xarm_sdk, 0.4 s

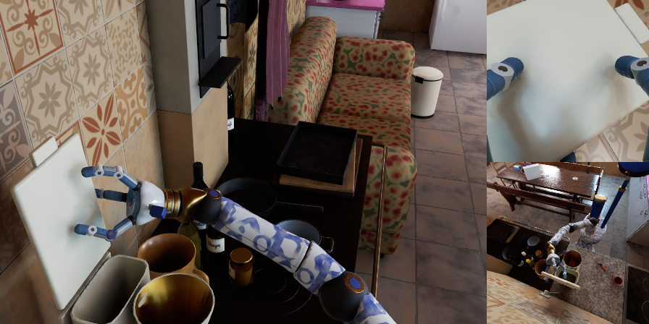R 801 -111 526, 75 57 34, 33 -76 56, 101, tips 0 -56 147, 51 30 147, -51 30 147. Camera 323 505 1074, 23 -81 -54, -96 -27 0
arm.set_servo_cartesian([801.3, -111.2, 525.6, 58.9, -48.8, 151.9])
arm.set_gripper_position(602)
arm.move_thumb(0.0, -56.3, 146.7)
arm.move_index(51.2, 29.7, 147.0)
arm.move_middle(-51.4, 29.9, 146.8)

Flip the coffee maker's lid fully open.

arm.set_servo_cartesian([761.5, -106.2, 568.3, 58.6, -41.0, 155.3])
arm.set_gripper_position(615)
arm.move_thumb(0.0, -59.2, 146.6)
arm.move_index(51.9, 29.7, 147.0)
arm.move_middle(-51.6, 30.1, 146.8)
